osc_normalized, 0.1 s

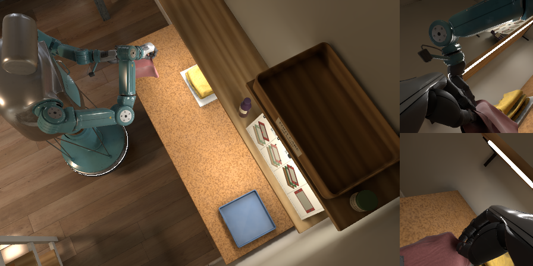R 548 -3 196, 4 1 -100, 94 35 4, 0, tips 17 42 122, 20 56 125, 4 57 124. L 440 20 194, 71 -28 -64, -60 24 -77, 0, tips 13 -40 125, 20 -51 126, 4 -51 126. Base. Camera 415 -917 1698, 12 28 -95, 91 -42 -1

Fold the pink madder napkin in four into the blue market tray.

[0.000, 0.000, 0.000, 0.000, 0.000, 0.000, 1.00, 0.000, 0.000, 0.000, 0.000, 0.000, 0.000, 0.000, 0.000, 0.000, 0.000, 0.000, 0.000, 0.000, 0.000, 0.000, 1.00, 0.000, 0.000, 0.000, 0.000, 0.000, 0.000, 0.000, 0.000, 0.000, 0.070, -0.107, -0.036]
